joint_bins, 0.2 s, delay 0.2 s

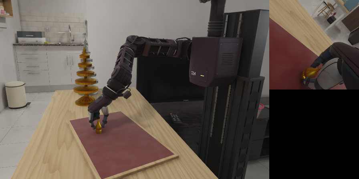R joints 96 5 -118 72 -115 54 -98, 614 50 39, 0 0 -100, 100 2 0, 11, tips 13 22 104, 13 54 105, 6 37 55, -8 34 49, -18 33 44. Torso joints 525. Base. Camera 764 722 372, -39 -88 -27, -92 40 2

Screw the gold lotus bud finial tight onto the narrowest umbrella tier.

139 140 131 142 133 132 124 0 128 128 128 128 128 128 128 129 127 128 128 128 128 128 128 128 128 128 128
